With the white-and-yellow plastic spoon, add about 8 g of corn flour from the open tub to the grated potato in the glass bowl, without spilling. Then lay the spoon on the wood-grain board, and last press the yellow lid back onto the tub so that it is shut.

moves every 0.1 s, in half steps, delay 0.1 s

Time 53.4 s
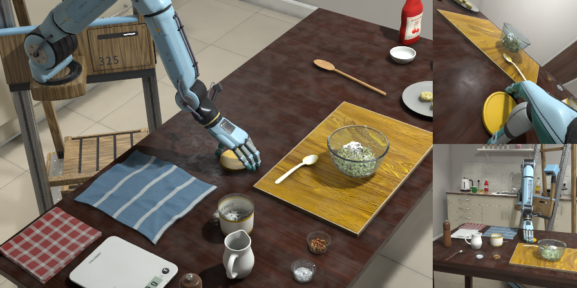C538 R498822649505600504589498455096t515488623i521603625m504609624r488604622l472603603e434686677

Ri500493500m500494501r500495500l501497502
Rt500499500i500496500r500495500l501496502
Ri500502500r500495500l500496502
Rr500495500l500496502
Rr500495500l500496502
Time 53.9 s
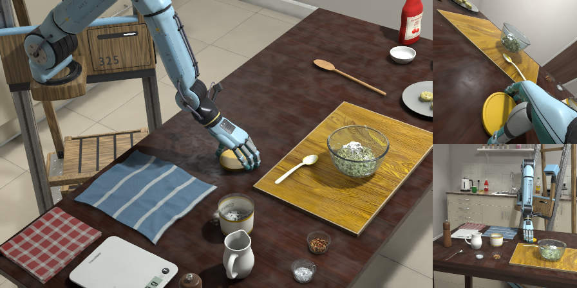C538 R498822649505600504589497455096t515487623i521602625m504608624r488597621l472597606e434686677

Rr500495500l500496502
Rt500501500i500499500m500501500r500505500l500502499
Rt500512503i500493501m500498500l500506497
Rt500524505i500488503m500494501
Rt501532505i499484503m500491502r500501500
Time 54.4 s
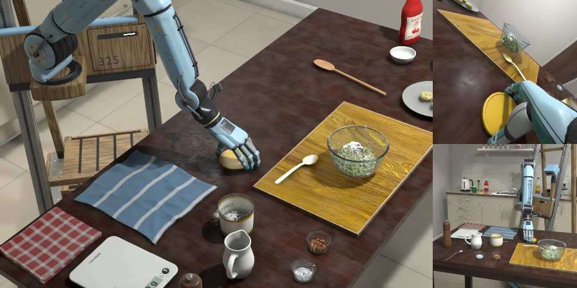C538 R498822649505600504589498455096t515488623i521600626m505608624r488599622l472598606e434686677

Rr500498501l500501500
Rt501529503i499477502m500491502r500496501l500498501
Ri499475502l500497502
hold
Rt502529503
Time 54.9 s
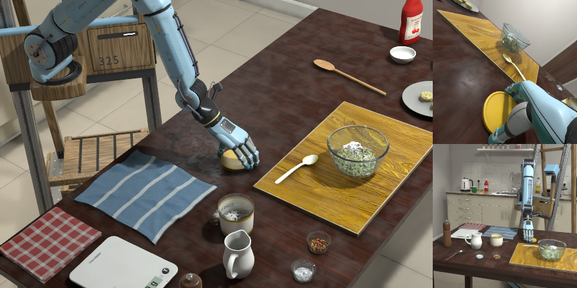C538 R498822649505600504589497455094t514493625i521601625m505604625r488597622l472597606e433685677

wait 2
R497502503
R497498501
R496488492
R496476477502504501500
R496456452502506501500
R497440428500510500500
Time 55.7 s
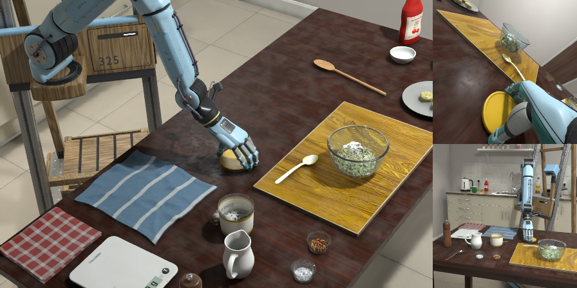C538 R498821648504600504589498455093t515493624i521601625m505602626r488597622l472596607e432685676

R496430407500512500500
R497424392500516500500
R494420383500516500500
R496420379500518500500t502529503m499496500
R494424378500516500500
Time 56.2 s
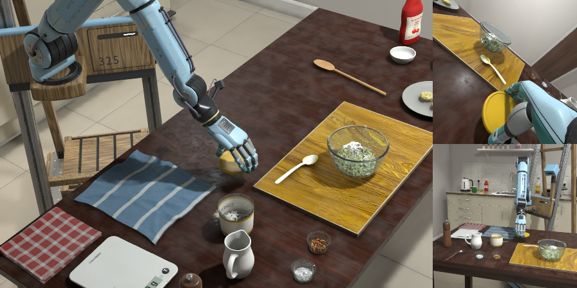C538 R497808631504600504585499447093t515493624i521600625m505602626r488596622l472596607e422680669

R494434378500518500500
R494452378500518500500
R494468378498518499500
R494486378498516499500
R493496380498516499500
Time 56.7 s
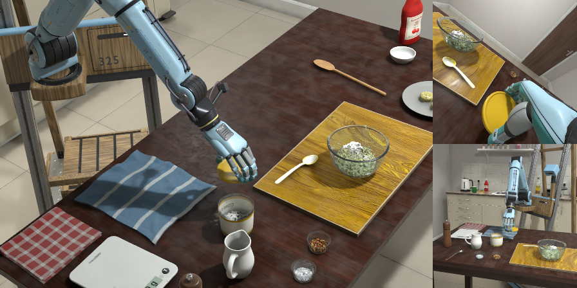C538 R496797607505600504578499437093t515493624i521601625m504602625r488596622l472596607e413681659

R494504389500514500500
R496504402500514500500t500529503i499476502m500496500
R495502426498510499500
R498502448498508499500
R498500471
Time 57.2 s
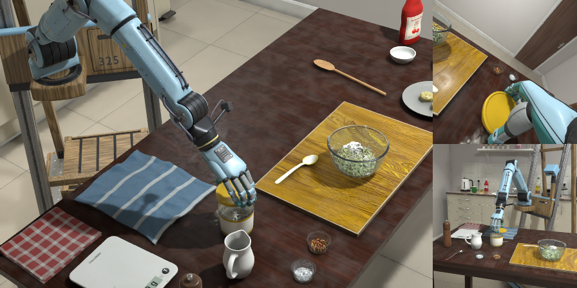C538 R495797585505600503572499430093t515493624i521601625m504602625r488596622l472596607e412688649

hold
hold
hold
hold
R499500502
R501502503499500502500
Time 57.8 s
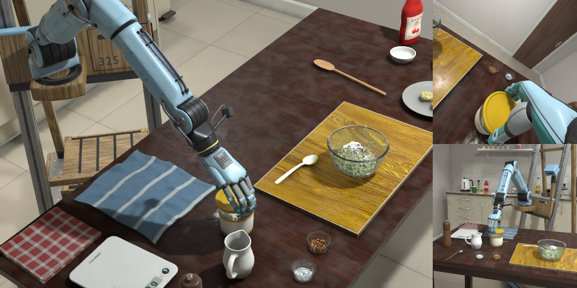C538 R495798581505600503570498429093t515493624i521601625m504602625r488596622l472596607e413690648

R502508501497500503500
R504512501496500505500
R504512501496502505500t501528503i499475502m501496501
R502510501
R501504503499500504500
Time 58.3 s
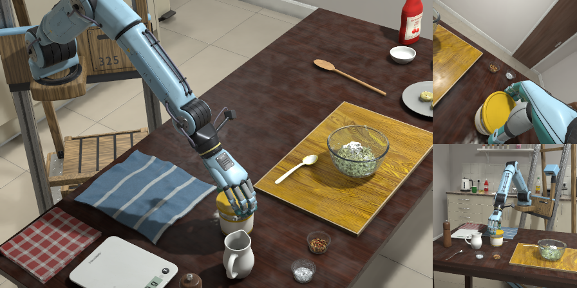C538 R496800581503600501570499429094t515493624i521600625m504602625r488596622l472596607e415691649

R499502502
hold
hold
hold
R498500499
R498502499
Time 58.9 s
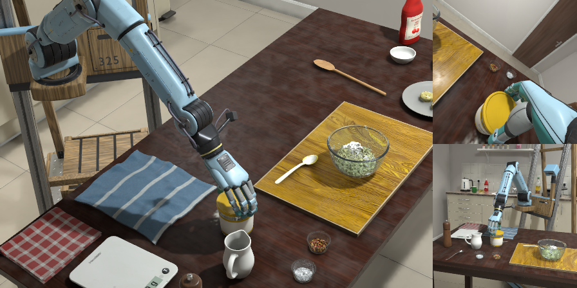C538 R496801581501600501570500429094t515492624i521600625m505602626r488596622l472596607e417691649

R498504499
R498502499
R498502499
R497502501
R499504502
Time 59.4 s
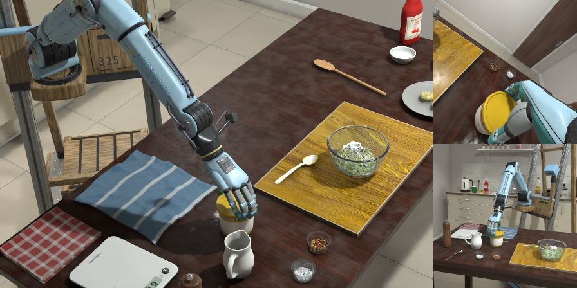C538 R496802581501600501570500429094t515492624i521600625m505602626r488596622l472596607e417692649

R499504502
R499504502
R499504502
R499506502
R499506502t501527504i500474502m499497500
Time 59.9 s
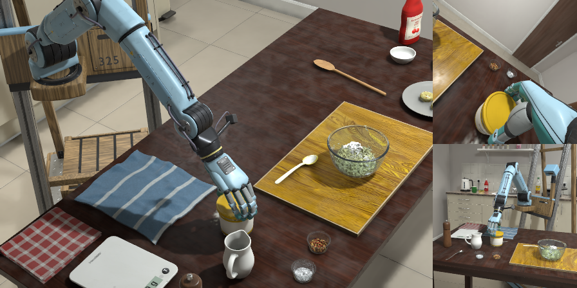C538 R496802581501600501570500429094t514492624i521600625m505602626r488596622l472596607e417693649

R499508502
R499498502
hold
Rt503528504i498476502m500498500r500498500
hold
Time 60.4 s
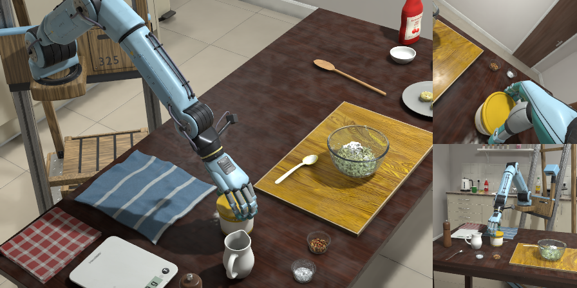C538 R496802581501600501570500429094t514491624i522599625m504601625r488596622l472596607e417693648

hold
hold
R497496503
R497494503
R499492504
R498492506
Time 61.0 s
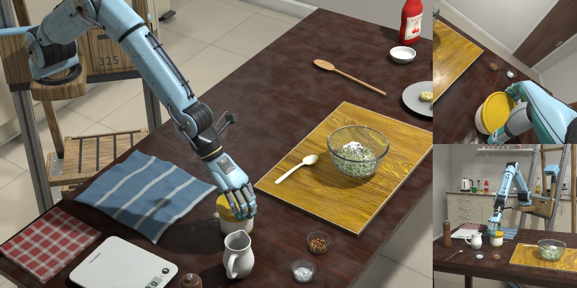C538 R496802581501600501570500429094t515492624i521600625m504601625r487595622l472596607e417692649

hold
R499494504
hold
Rt501527504i500475502r500498500
hold
hold
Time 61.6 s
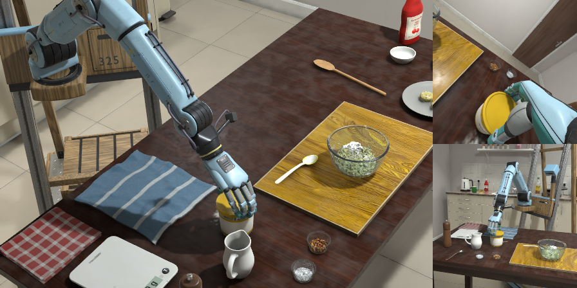C538 R496801581501600501570500429094t515491624i521599625m504601625r487595622l472596607e417692649

R499498502
R499500502
R499502502
R499504502t500527504r500498500
R499504502
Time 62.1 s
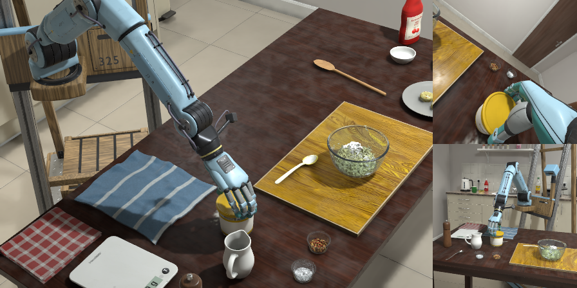C538 R496802581501600501570500429094t515491624i521599625m504601625r487595622l472596607e417692649

R499504502
R499504502
R499504502
hold
R499504502
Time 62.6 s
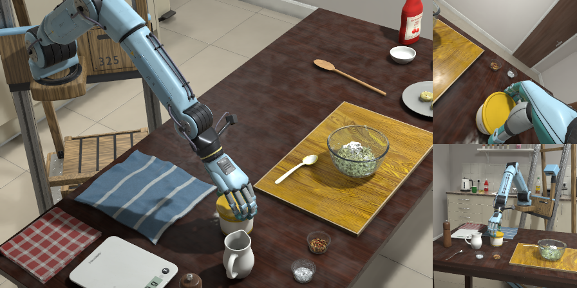C538 R496803581501600501570500429094t514491624i522599625m504601625r487595622l472596607e418693649

hold
R497506501
R499498502t502526504i498475502r500497500
hold
hold
Rr501500500
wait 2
Rr500498500
R497500503
R497504503
R497506501
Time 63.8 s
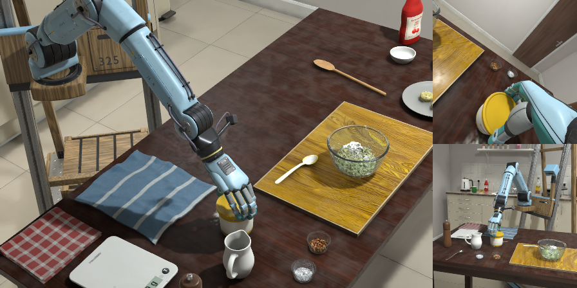C538 R496803581501600501570500429094t514491624i520599625m504601625r487594622l472596607e418693649

R499510502
R499512502
R499514504
R497516503m501499499r500500501
R497518503
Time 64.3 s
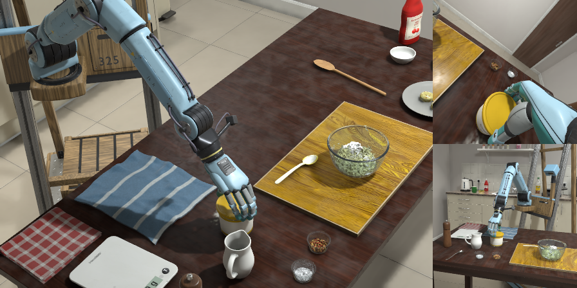C538 R496804581501600501570499429094t515490624i520599626m504601625r487594622l472596607e418693649

R497520503i500476501r500498500
R497522503
hold
hold
Rt501534504i500483502m499495502r501500500
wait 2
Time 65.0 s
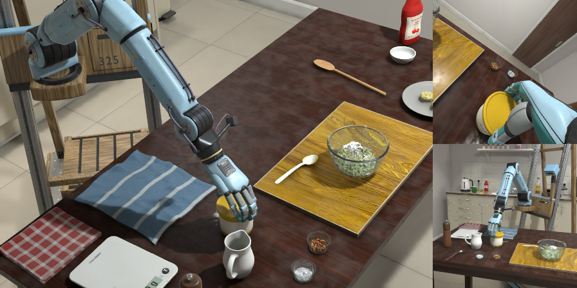C538 R496804581502600501570499429095t514490624i521599625m505601624r487594622l472596607e418694649

Rr500498500
R500498500
hold
R500500500
hold
